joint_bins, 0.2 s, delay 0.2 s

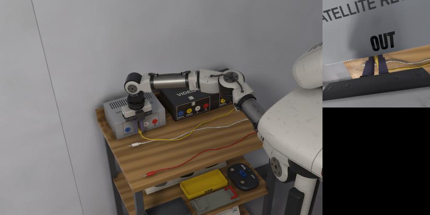R joints 23 102 -101 67 105 -84 59, 870 112 44, 0 0 -100, -29 -96 0, 11. Torso joints 545. Base. Camera -251 875 1143, 63 -50 -59, -65 -76 -5

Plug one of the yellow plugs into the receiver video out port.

126 127 128 123 128 127 125 1 128 128 128 128
